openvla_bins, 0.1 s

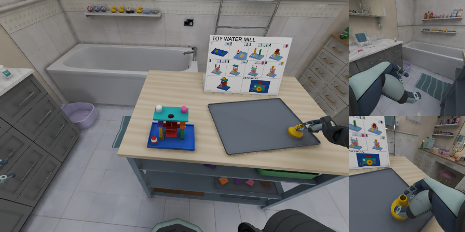R 549 46 620, -39 14 91, 79 -45 41, 23, tips 13 15 104, 12 64 105, 5 36 62, -9 34 55. L -467 147 400, 46 2 89, 79 45 -42, 31, tips 13 -9 104, 12 -69 105, 5 -36 62, -9 -34 55. Base. Head -12 48. Camera 548, 0 -67 -74

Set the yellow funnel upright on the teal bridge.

128 128 128 128 128 128 52 128 128 128 127 127 128 128 128 128 128 128 128 128 128 128 128 128 128 137 128 131 128 128 125 128 128 128 128 128 128 128 128 128 128 128 128
